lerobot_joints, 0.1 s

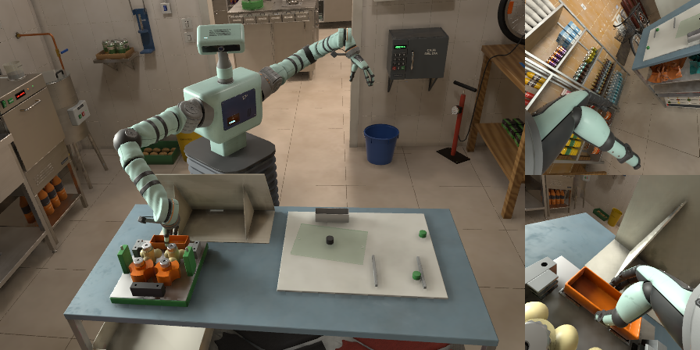R joints 60 96 -87 84 -92 104 16, 292 -544 60, -8 -24 -97, -61 78 -14, 40, tips 12 13 104, 19 66 106, 5 67 106. L joints -30 92 61 111 123 -95 46, 360 471 330, 0 0 -100, -100 0 0, 81, tips 13 10 103, 18 -89 104, 3 -89 105. Torso joints 300. Base. Camera 1388 -1046 1003, -64 56 -53, 69 71 -9
{"right_j1.pos": 59.7, "right_j2.pos": 95.8, "right_j3.pos": -87.1, "right_j4.pos": 83.7, "right_j5.pos": -91.7, "right_j6.pos": 103.9, "right_j7.pos": 16.0, "right_grip.pos": 50, "right_thumb_x.pos": 12.5, "right_thumb_y.pos": 13.4, "right_thumb_z.pos": 104.4, "right_index_x.pos": 19.3, "right_index_y.pos": 66.2, "right_index_z.pos": 105.6, "right_middle_x.pos": 5.4, "right_middle_y.pos": 66.6, "right_middle_z.pos": 105.6, "left_j1.pos": -30.0, "left_j2.pos": 92.2, "left_j3.pos": 61.3, "left_j4.pos": 111.1, "left_j5.pos": 123.1, "left_j6.pos": -94.7, "left_j7.pos": 45.7, "left_grip.pos": 100, "left_thumb_x.pos": 12.7, "left_thumb_y.pos": 10.3, "left_thumb_z.pos": 103.3, "left_index_x.pos": 17.8, "left_index_y.pos": -89.0, "left_index_z.pos": 104.3, "left_middle_x.pos": 3.4, "left_middle_y.pos": -89.5, "left_middle_z.pos": 105.3, "t1.pos": 300.2, "forward.pos": 0.0, "left.pos": 0.0, "turn_left.pos": 0.0}

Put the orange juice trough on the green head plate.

{"right_j1.pos": 59.7, "right_j2.pos": 94.0, "right_j3.pos": -87.7, "right_j4.pos": 80.3, "right_j5.pos": -91.4, "right_j6.pos": 106.9, "right_j7.pos": 12.4, "right_grip.pos": 32, "right_thumb_x.pos": 14.3, "right_thumb_y.pos": 41.4, "right_thumb_z.pos": 96.6, "right_index_x.pos": 18.2, "right_index_y.pos": 51.4, "right_index_z.pos": 103.1, "right_middle_x.pos": 5.1, "right_middle_y.pos": 52.8, "right_middle_z.pos": 102.1, "left_j1.pos": -30.0, "left_j2.pos": 92.1, "left_j3.pos": 61.4, "left_j4.pos": 111.1, "left_j5.pos": 123.1, "left_j6.pos": -94.8, "left_j7.pos": 45.7, "left_grip.pos": 100, "left_thumb_x.pos": 12.7, "left_thumb_y.pos": 10.2, "left_thumb_z.pos": 103.3, "left_index_x.pos": 17.8, "left_index_y.pos": -89.0, "left_index_z.pos": 104.3, "left_middle_x.pos": 3.4, "left_middle_y.pos": -89.4, "left_middle_z.pos": 105.3, "t1.pos": 300.2, "forward.pos": 0.0, "left.pos": 0.0, "turn_left.pos": 0.0}
